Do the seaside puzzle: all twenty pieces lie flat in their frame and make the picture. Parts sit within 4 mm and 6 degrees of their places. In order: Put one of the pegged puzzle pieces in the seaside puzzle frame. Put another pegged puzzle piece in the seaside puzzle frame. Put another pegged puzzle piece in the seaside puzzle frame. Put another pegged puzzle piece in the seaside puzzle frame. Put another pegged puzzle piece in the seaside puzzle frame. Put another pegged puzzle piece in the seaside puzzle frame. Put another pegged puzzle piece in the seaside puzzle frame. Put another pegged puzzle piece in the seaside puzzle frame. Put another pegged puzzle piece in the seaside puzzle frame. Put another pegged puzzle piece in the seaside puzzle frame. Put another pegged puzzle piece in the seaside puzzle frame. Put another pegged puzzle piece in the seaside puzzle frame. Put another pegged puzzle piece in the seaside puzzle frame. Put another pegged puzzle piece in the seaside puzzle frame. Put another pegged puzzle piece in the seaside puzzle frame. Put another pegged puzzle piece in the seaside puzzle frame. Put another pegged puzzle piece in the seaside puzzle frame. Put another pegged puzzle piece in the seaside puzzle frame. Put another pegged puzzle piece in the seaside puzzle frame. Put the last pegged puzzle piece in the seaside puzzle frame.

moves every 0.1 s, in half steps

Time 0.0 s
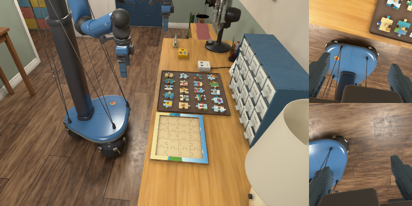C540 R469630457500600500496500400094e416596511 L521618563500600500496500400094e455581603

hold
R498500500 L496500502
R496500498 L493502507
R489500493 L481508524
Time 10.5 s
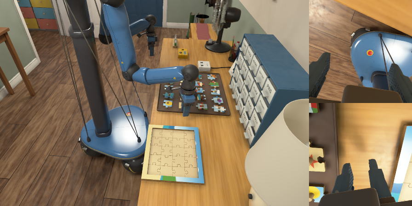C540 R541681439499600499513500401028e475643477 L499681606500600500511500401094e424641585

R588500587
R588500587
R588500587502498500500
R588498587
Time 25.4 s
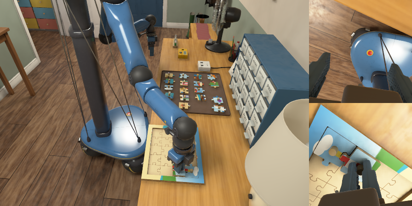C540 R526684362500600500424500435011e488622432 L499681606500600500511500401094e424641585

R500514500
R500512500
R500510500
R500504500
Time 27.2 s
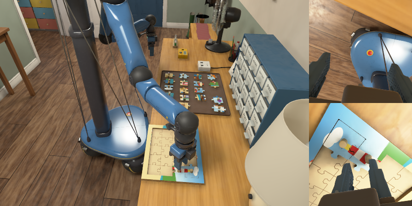C540 R528681367500600500426500432028e488624434 L499681606500600500511500401094e424641585

R540498584500484500500
R550500605500480500500
R555500617500478500500
R556500618500476500500
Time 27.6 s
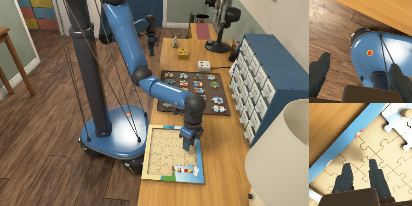C540 R539681390500600499438500422028e488633449 L499681606500600500511500401094e424641585

R556502618502476500500
R556502618502478500500
R556500618502478500500
R558500618502478500500
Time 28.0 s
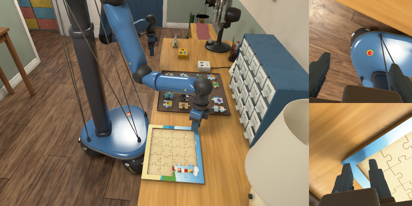C540 R552681416500600500453500412028e488637462 L499681606500600500511500401094e424641585

R558500618500476500500
R558500620500476500500
R556500620502478500500
R556500618502478500500
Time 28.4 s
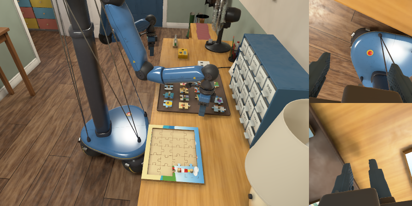C540 R564681443500600499469499405028e491638471 L499681606500600500511500401094e424641585

R558500618502476500500
R558500618502476500500
R558500618502478500500
R558500620502478500500
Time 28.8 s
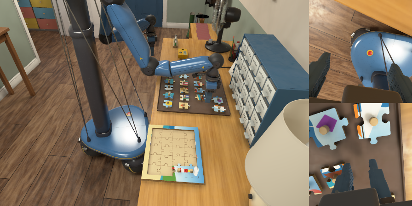C540 R576681469499600500486500401028e497636478 L499681606500600500511500401094e424641585

R558498620500476498500
R558498618500476498500
R557498616502478500500
R557498614502478500500
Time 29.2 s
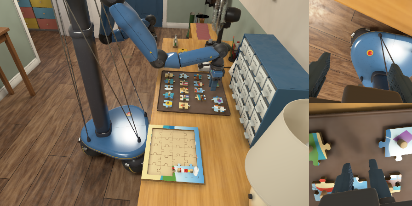C540 R589681495499600500504500400028e508631487 L499681606500600500511500401094e424641585

R550500603502480500500
R540502584502484498500
R529504559502488498500
R516504530
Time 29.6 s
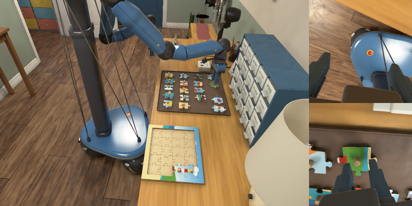C540 R597682511500600500515500401028e518623496 L499681606500600500511500401094e424641585

R507502511500498500500
hold
hold
hold
R500508500
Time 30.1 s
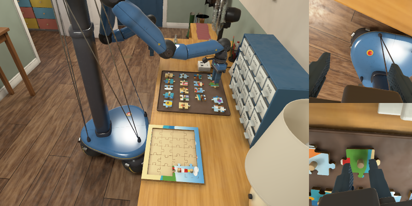C540 R597682512500600500515500401028e519622496 L499681606500600500511500401094e424641585

R500514500
R500518500
R500518500
R500514500
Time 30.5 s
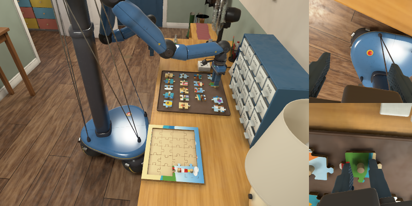C540 R597686512500600500515500401028e519622497 L499681606500600500511500401094e424641585

R500508500500500500472
hold
hold
hold
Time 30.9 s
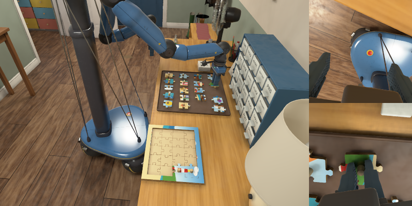C540 R597687512500600500515500401011e519621497 L499681606500600500511500401094e424641585

hold
hold
hold
R498492500
R498482498
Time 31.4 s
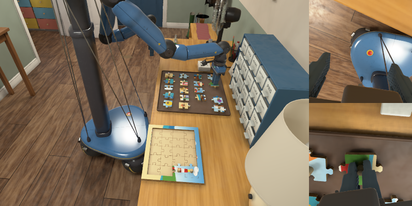C540 R597686512500600500515500401011e519622496 L499681606500600500511500401094e424641585

R498470496
R495464489500504500500
R485472472500510500500
R470486449500516500500
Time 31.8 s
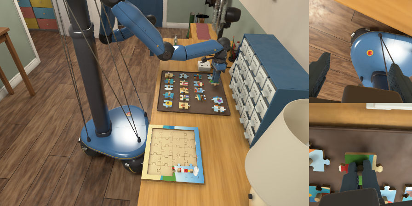C540 R595680508500600500510500401011e517624495 L499681606500600500511500401094e424641585

R455498423500524500500
R447500403500530500500
R441500392500532502500
R437500388500534502500
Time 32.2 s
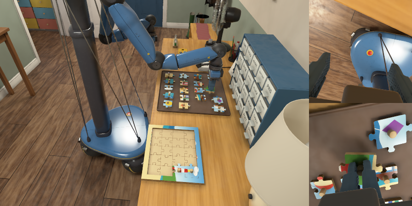C540 R583680486500600501488501401011e505633486 L499681606500600500511500401094e424641585

R437502388500534500500
R437500388498534500500
R437500390498536502500
R439500388498536502500
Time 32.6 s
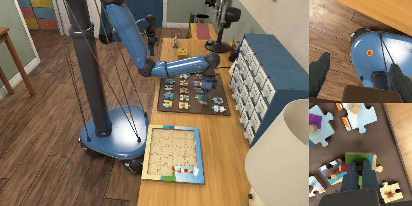C540 R569680462500600501462501408011e493638478 L499681606500600500511500401094e424641585

R439500388498534500500
R437500388500534500500
R437500388500536502500
R439500388498534502500
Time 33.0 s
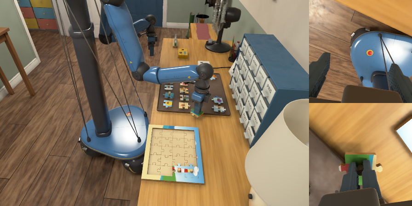C540 R555680437500600501439501421011e486640472 L499681606500600500511500401094e424641585

R439500386498534500500
R439500386498534500500
R439500388498534500500
R437500386498536500500
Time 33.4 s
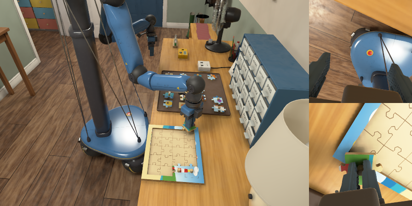C540 R541680413501600501420501440011e483640465 L499681606500600500511500401094e424641585

R439500386498536502500
R439500386498534502500
R439498386498534500500
R439498388500534500500
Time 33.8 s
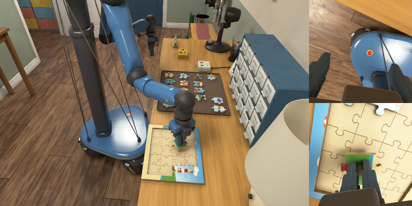C540 R528680388500600500407500463011e482636454 L499681606500600500511500401094e424641585

R439498388500534500500
R442498394498532500500
R452498411498528500500
R464498430498522500500
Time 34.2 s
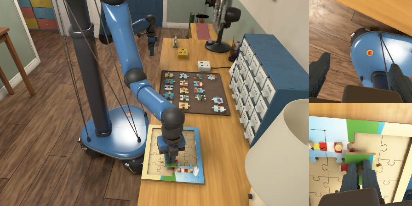C540 R516680367500600501401500485011e482630440 L499681606500600500511500401094e424641585

R477498456498512500500
R490498479498506500500
hold
hold
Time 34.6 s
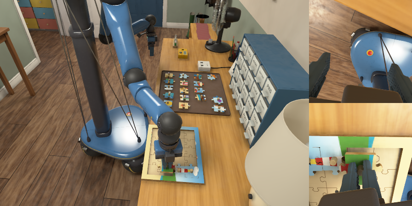C540 R514680363500600500401500489011e481627436 L499681606500600500511500401094e424641585

R500500500
hold
R500502500
R500508500
R500514500
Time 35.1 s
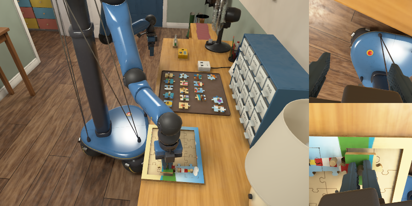C540 R514681363500600500401500489011e481627436 L499681606500600500511500401094e424641585

R500518500
R500520500
R500518500
R500514500
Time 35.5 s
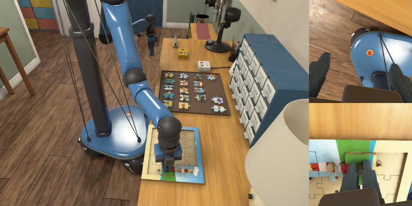C540 R514685363500600500401500489011e481628436 L499681606500600500511500401094e424641585

R500512500
R500508500
R500504500
hold
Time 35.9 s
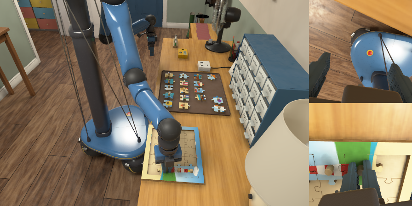C540 R514687363500600500401500489011e481627436 L499681606500600500511500401094e424641585

hold
R500502500500500500517
hold
hold
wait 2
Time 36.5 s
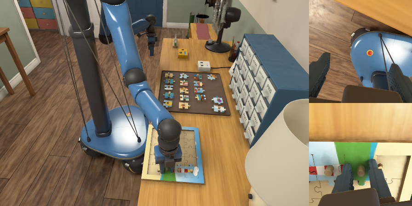C540 R514687363500600500401500489028e481628436 L499681606500600500511500401094e424641585

hold
R500494500
R500486500
R500478504
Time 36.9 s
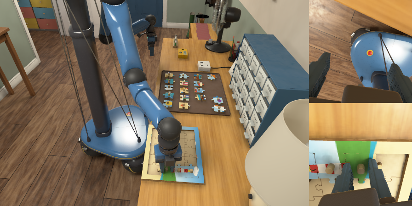C540 R514685363500600500401500489028e481628436 L499681606500600500511500401094e424641585

R504472514
R510478533
R519488560
R526498586
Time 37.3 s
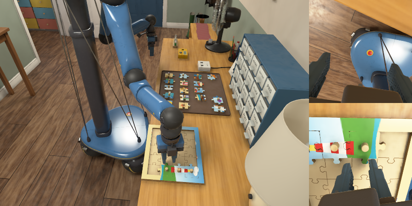C540 R516681370500600500401500489028e481631442 L499681606500600500511500401094e424641585

R530500605
R533500617502502500500
R536500623
R536502623500502500500
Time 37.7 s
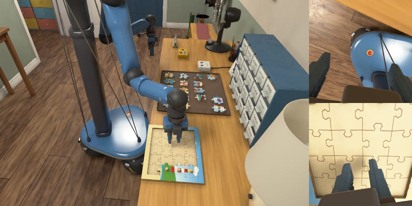C540 R524681398500600499400500490028e478639459 L499681606500600500511500401094e424641585

R536502621
R536500621502502500500
R536500621
R536502623502502500500
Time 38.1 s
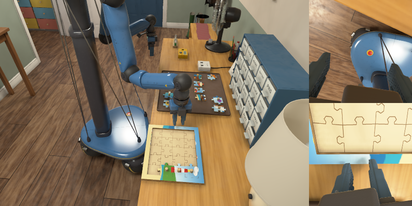C540 R531681421500600499400500491028e473643473 L499681606500600500511500401094e424641585

R536502623
R536500621502502500500
R535500617
R532502605
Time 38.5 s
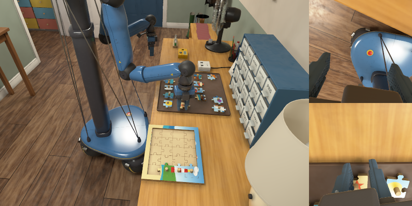C540 R539681451500600499400500492028e469644480 L499681606500600500511500401094e424641585

R528504587
R519506560502502500500
R510508533
R506506513
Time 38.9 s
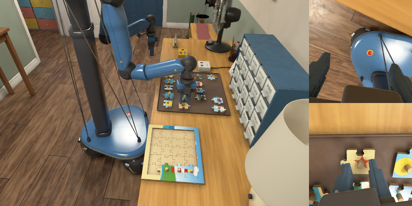C540 R543682462500600499400500493028e468644482 L499681606500600500511500401094e424641585

hold
hold
hold
R498506500
R498514498
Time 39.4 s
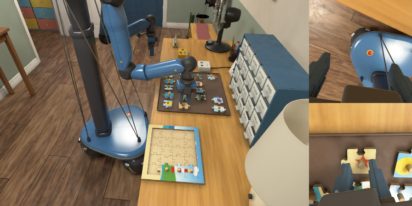C540 R543683462500600500400500493028e468644482 L499681606500600500511500401094e424641585

R498518498
R500516500
R500512500
R500508500500500500472
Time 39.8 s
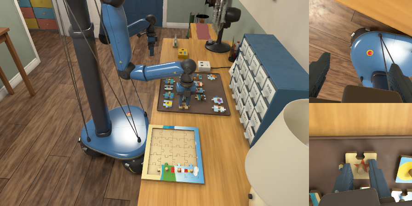C540 R543686462500600500400500493028e467644482 L499681606500600500511500401094e424641585

R500504500
hold
hold
hold
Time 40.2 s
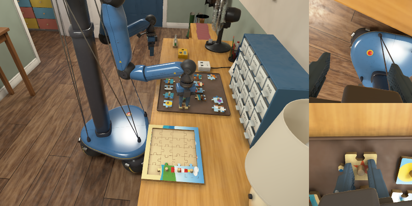C540 R543687462500600500400500493017e467644482 L499681606500600500511500401094e424641585

hold
hold
hold
R500498500
R500492500
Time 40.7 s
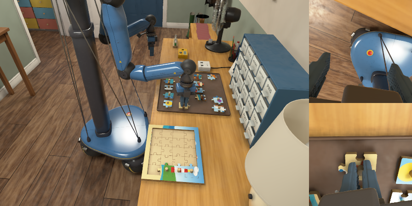C540 R543687462500600500400500493011e467644482 L499681606500600500511500401094e424641585

R500482500
R498470496500498500500
R495462489500494500500
R486474467500484500500
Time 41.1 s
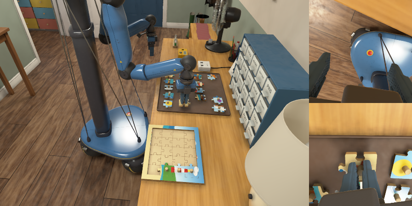C540 R542680460500600500401500490011e468644482 L499681606500600500511500401094e424641585

R475488442500474500500
R462496416500460500500
R456500392498450500500
R450500381498444500500
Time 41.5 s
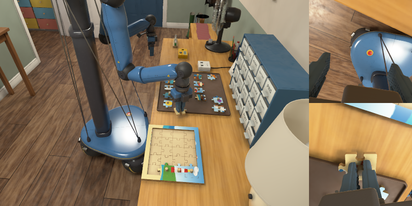C540 R533680440501600501409501458011e468644480 L499681606500600500511500401094e424641585

R448500377498442502500
R448500375498442502500
R448500375498442500500
R445500373498442500500
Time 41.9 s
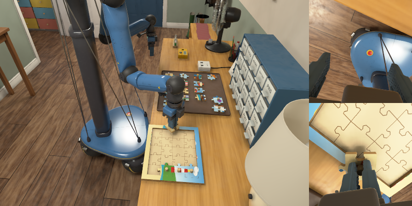C540 R522680413501600501436501423011e471643472 L499681606500600500511500401094e424641585

R445498373498442500500
R447498373498440500500
R448500375496440502500
R448500377496442502500
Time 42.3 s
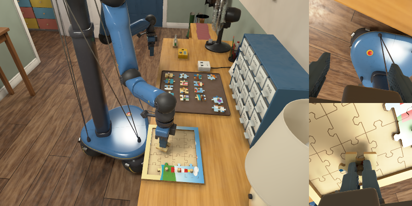C540 R510680385500600501476501403011e475639457 L499681606500600500511500401094e424641585

R451498383498446500500
R459498400498454500500
R469498423498464500500
R480498452498478500500
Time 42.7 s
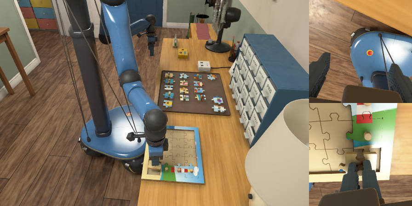C540 R502680366500600501507501400011e475632441 L499681606500600500511500401094e424641585

R491498477498490500500
R497500492498496500500
hold
hold
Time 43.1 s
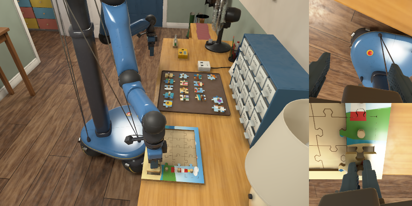C540 R501680364500600500510500401011e475631439 L499681606500600500511500401094e424641585

R502506500
R502514502
R502518502
R500520500
